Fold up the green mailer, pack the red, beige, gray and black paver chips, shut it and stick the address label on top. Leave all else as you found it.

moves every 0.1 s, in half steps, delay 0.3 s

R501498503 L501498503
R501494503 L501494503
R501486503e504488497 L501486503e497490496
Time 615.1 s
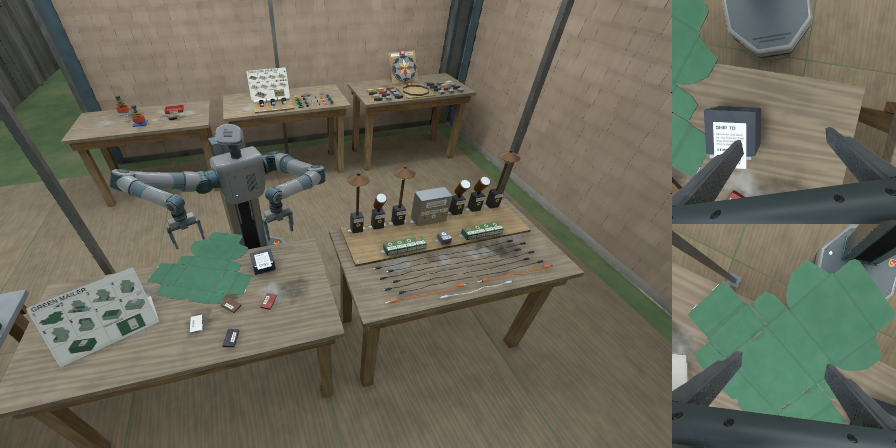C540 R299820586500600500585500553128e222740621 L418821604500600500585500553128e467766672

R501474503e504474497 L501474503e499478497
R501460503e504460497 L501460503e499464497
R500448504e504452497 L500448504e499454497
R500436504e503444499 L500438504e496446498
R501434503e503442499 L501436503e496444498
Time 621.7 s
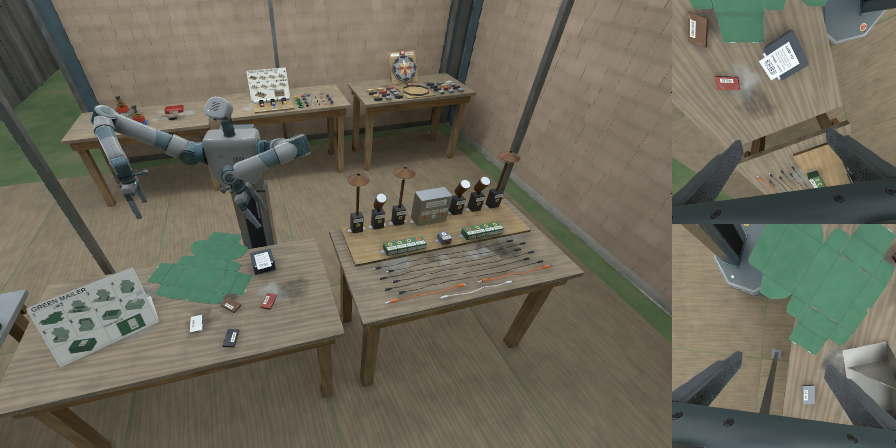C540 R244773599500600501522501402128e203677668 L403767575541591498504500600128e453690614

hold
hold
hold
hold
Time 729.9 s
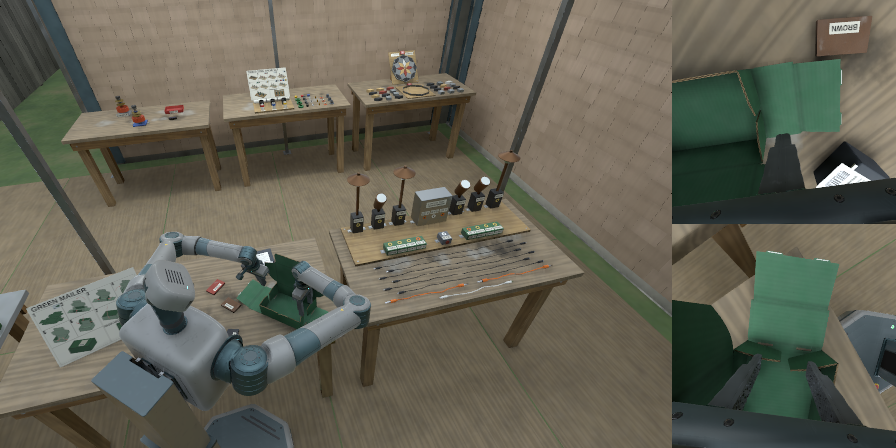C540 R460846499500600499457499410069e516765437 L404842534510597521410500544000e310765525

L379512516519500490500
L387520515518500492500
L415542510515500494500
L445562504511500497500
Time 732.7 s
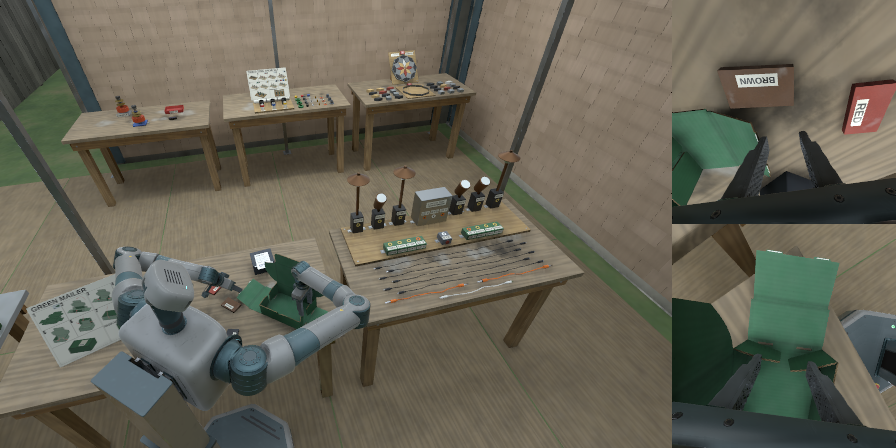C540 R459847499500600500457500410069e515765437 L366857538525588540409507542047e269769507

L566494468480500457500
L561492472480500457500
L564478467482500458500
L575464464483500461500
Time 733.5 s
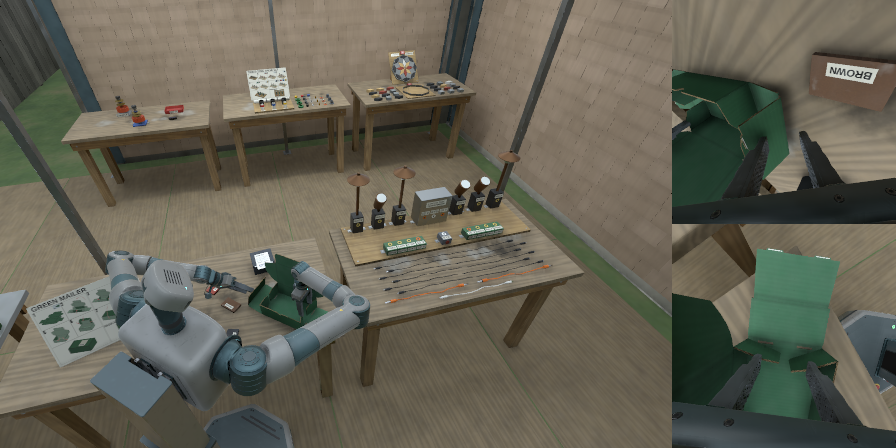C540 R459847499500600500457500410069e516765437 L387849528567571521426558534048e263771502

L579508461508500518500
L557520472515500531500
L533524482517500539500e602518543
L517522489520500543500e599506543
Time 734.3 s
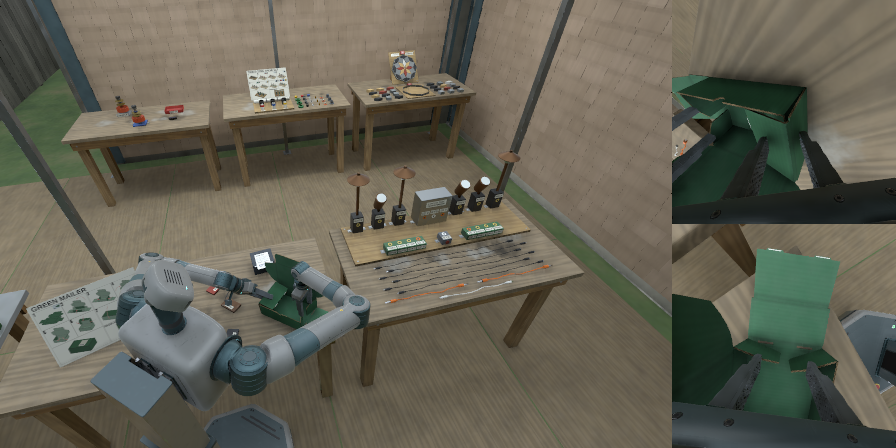C540 R459847499500600500457500410069e515765437 L412848516557578525420547537048e290783513

L503524499520500543500
L497524501519500540500
L484520507513500530500
L474514511
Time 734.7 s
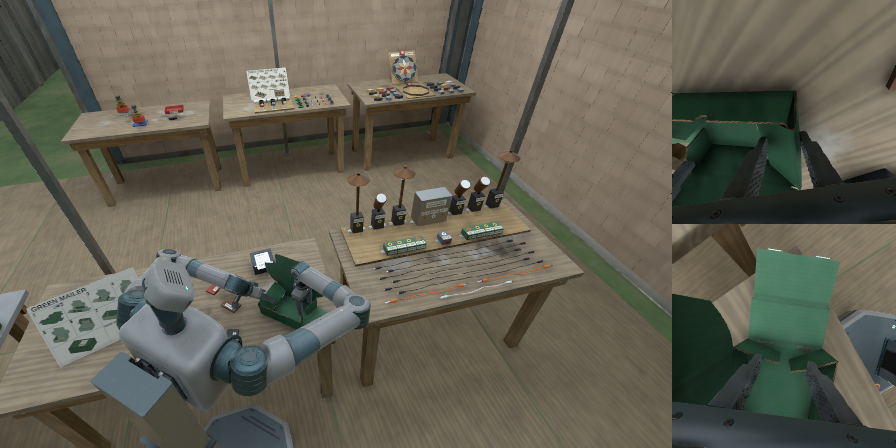C540 R459847499500600500457500410069e515765437 L412851516539586534412524541048e307784518

L474508511
hold
hold
hold
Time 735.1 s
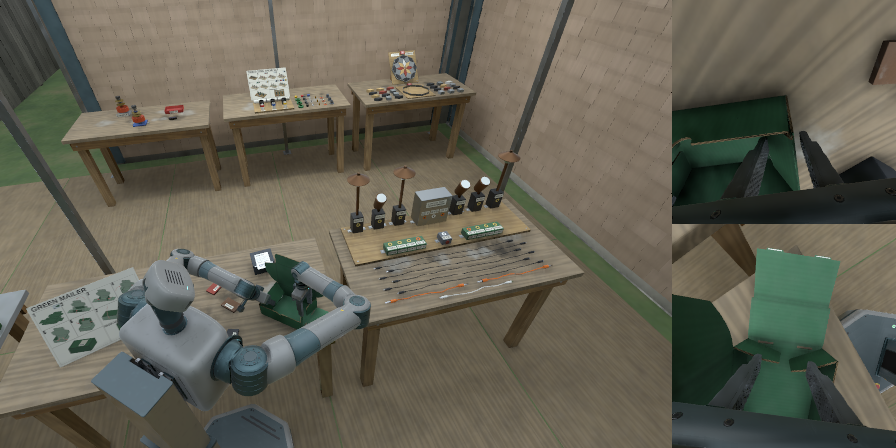C540 R459847499500600500457500410069e515765437 L411855516521588542410501543048e319785519

hold
L497498501502500501460
L497498501502500501460
L496500503502498501464
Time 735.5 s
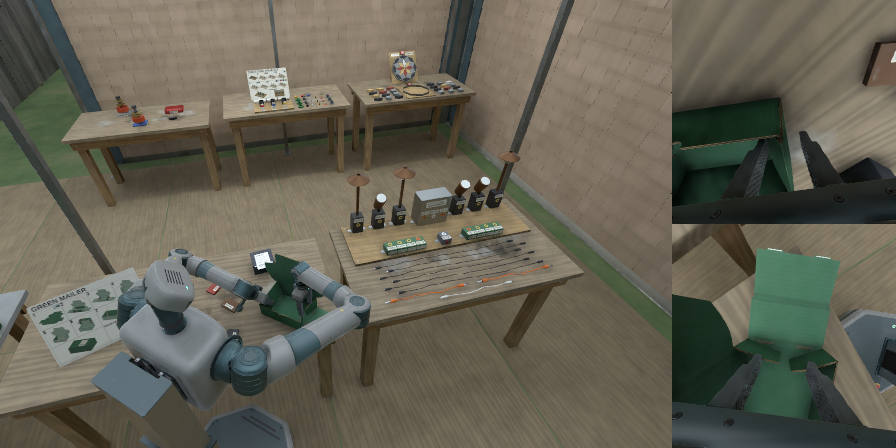C540 R459847499500600500456500410069e516765437 L409856517520588542410500543049e317785519

L497500501
R499512493500502500500
R501488489500508500500 L501498498499500502496
R498462487500520500500e507478499 L503498499499500502496
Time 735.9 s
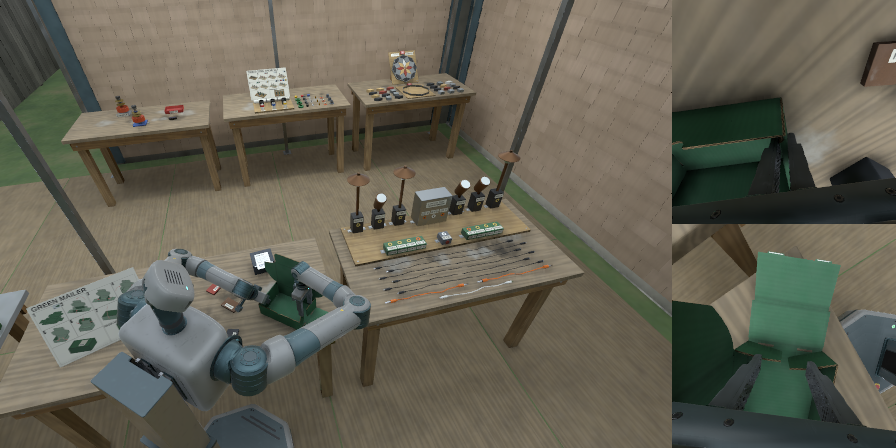C540 R459847499500600500456500410069e516765437 L408856517520588543410500543011e317785519

R476450498500542500500
R449452513500566500500 L499498497
R424470526500584500500
R412480536500596500500
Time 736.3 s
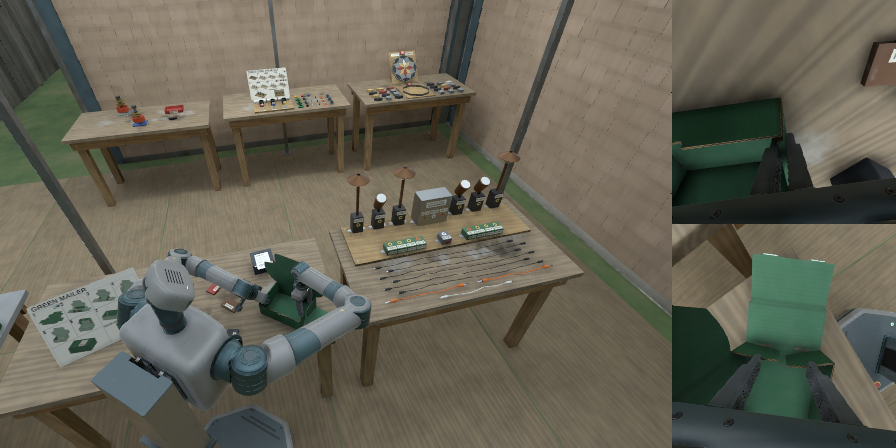C540 R459845498500600500452500412070e516764436 L409856518521588542410500543009e316785519

R408486538500600500500
R408488543500598500500e424514563
R411494549500590500500e417514564
R410500560500582500500e411512563
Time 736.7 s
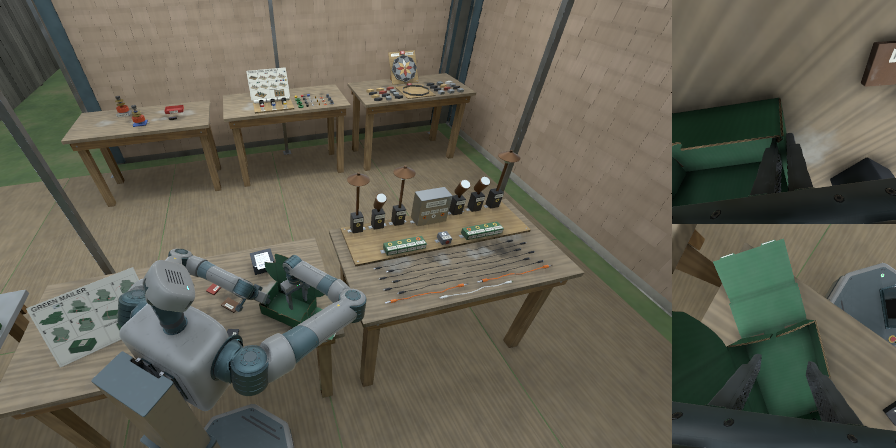C540 R451839501500600500423500436070e510763443 L409856517520588542410500543008e317785519

R410506569500574500500
R410510576503568499500
R411512579503564499500
R417512575503560499500
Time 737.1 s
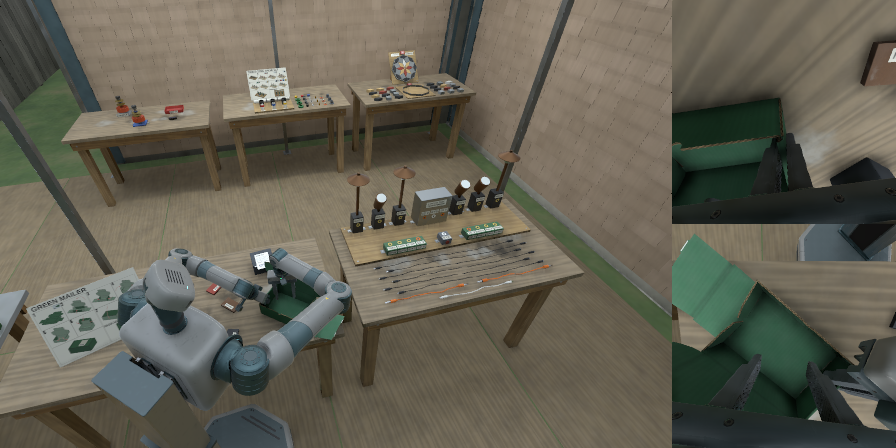C540 R433837510500600499400500494070e496766454 L409856518520588542410500543008e317785519

R442506552502542501500
R472502526502522501500
hold
hold
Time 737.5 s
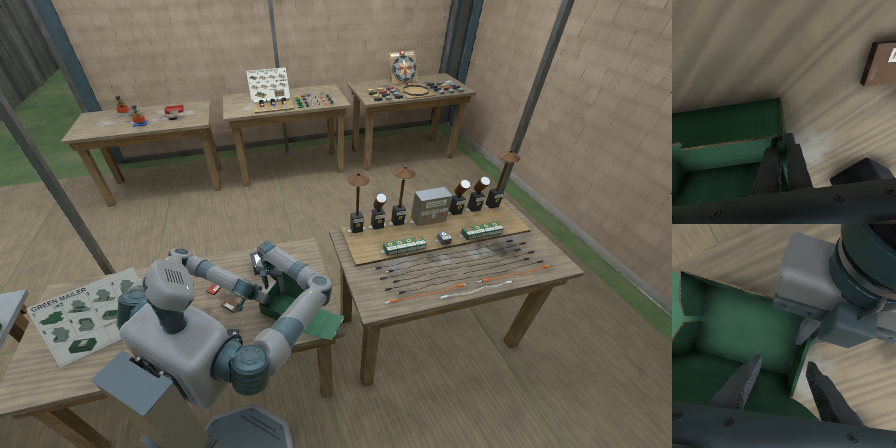C540 R419839523500600499404501529070e477768464 L409856518520588542410500543008e317785519

R502498496
hold
hold
hold
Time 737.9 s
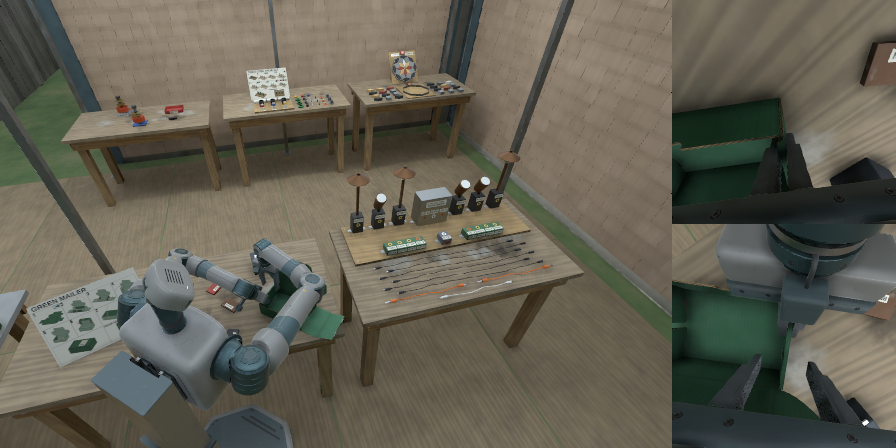C540 R414840528500600499410500543070e472769466 L409856518520588542410500543008e317785519

L499500497
hold
hold
R501504498501500498460 L499498497
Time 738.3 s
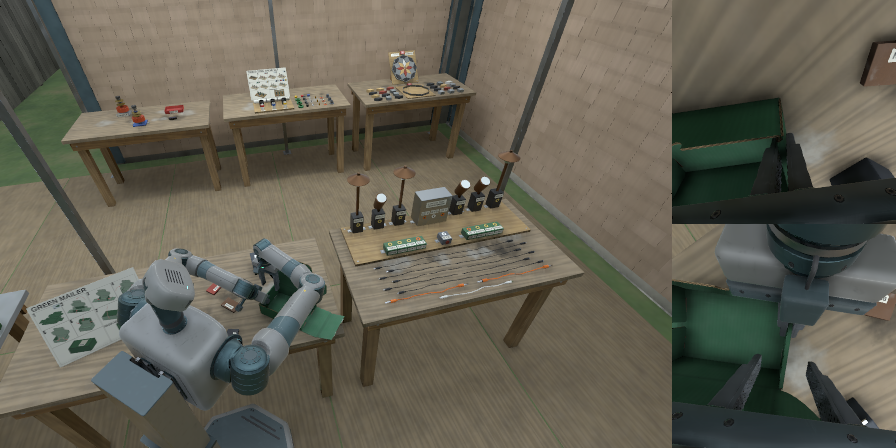C540 R414840528500600499409500543070e472769466 L408856518520588542410500543008e317785519

R503510499503500499460
R501516498502500501460
R501520498502500501470
R501524498 L501502498
R501528498 L501506498
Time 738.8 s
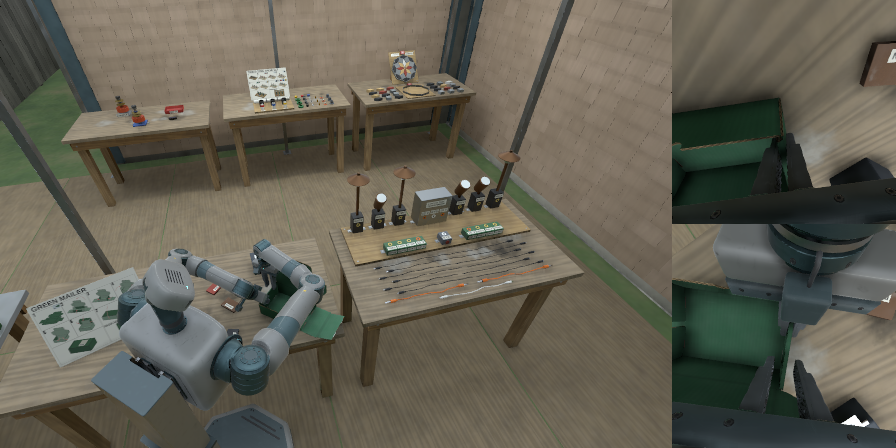C540 R414841528500600500409500542018e472769466 L408856518520588542410500543008e317785519

R501526498 L501512498e503502499
R501532498 L501518498e501506498
R501542498 L501526498e504508497
R501552498 L501530498500500500500
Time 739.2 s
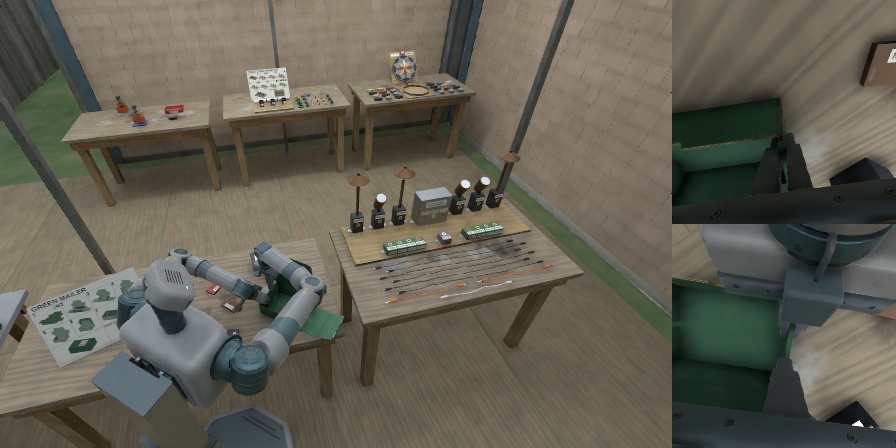C540 R414844528500600501409500542000e472771465 L408856518520588542410500543008e317785519

R501552498 L500530496
hold
R501552498498500499500 L500530496
hold
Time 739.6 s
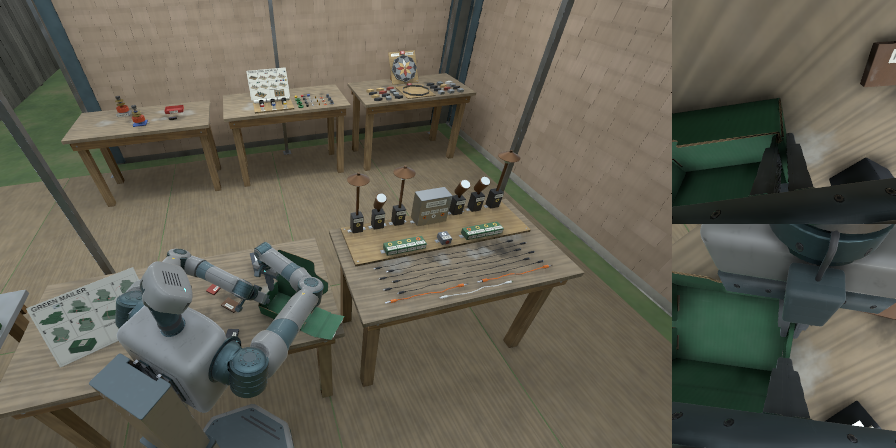C540 R414845528500600501410499543000e471772465 L408856518520588543410500543009e317784519

hold
hold
hold
hold
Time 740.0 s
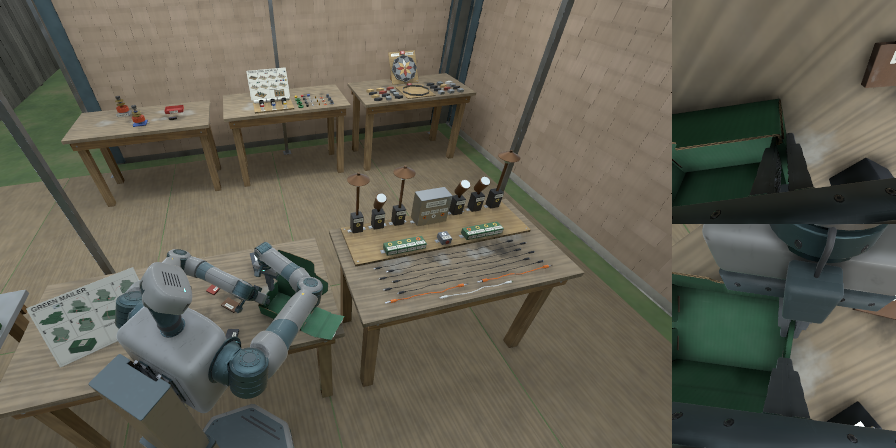C540 R414845528500600500410500543000e470772466 L408857518520588544410500543009e317785519

hold
hold
hold
L500524496497500501500
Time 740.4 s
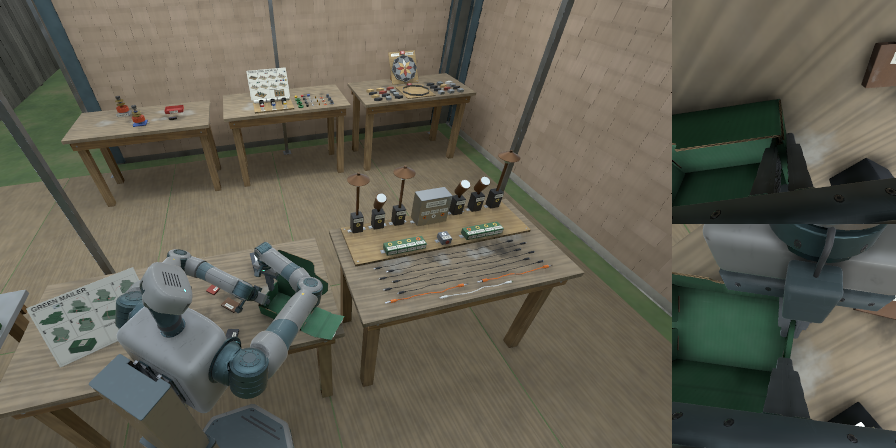C540 R414845528500600500410500543000e470772466 L408857518520588544410500543009e317785519

hold
hold
R507514492e515500494
R519482483
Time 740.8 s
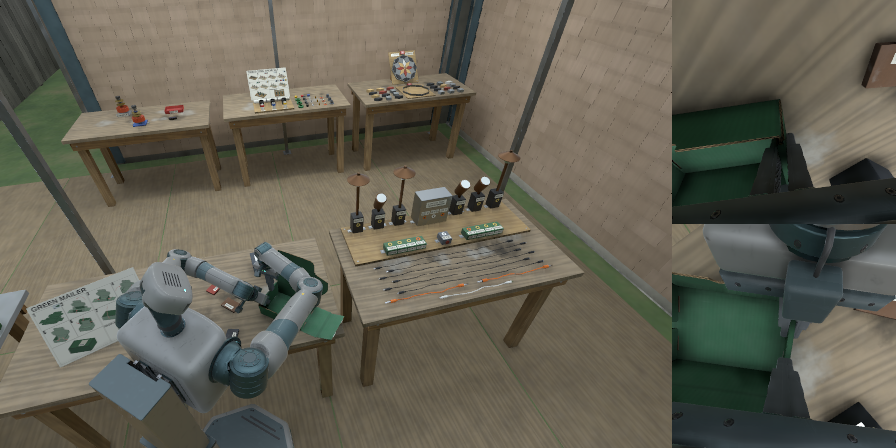C540 R414845528500600500410500543000e470772466 L408857518520588544410500543009e317785519

R543462464
R570450447 L499522497497500501504
R586456435505500498500
R599476429508500498500e610488442
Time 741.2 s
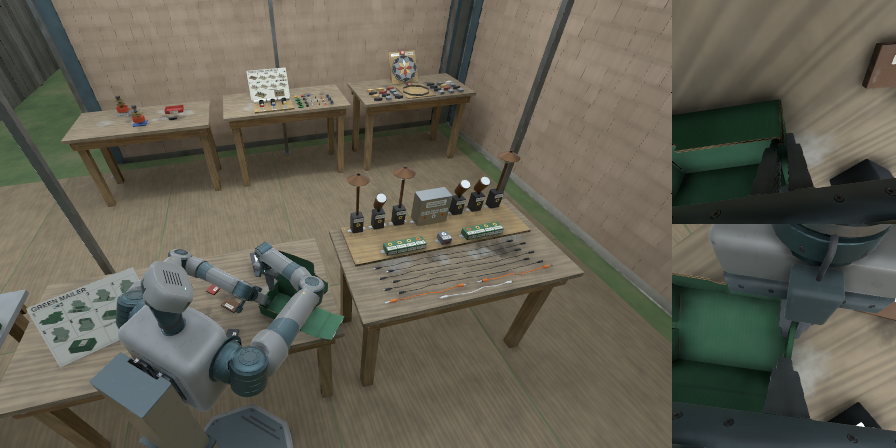C540 R415845527500600500410500543000e472771465 L408857518520588543410500543009e317786519

R606492428512500495500
R612500429513500493500
R614504430516500491500
R613508432519500490500
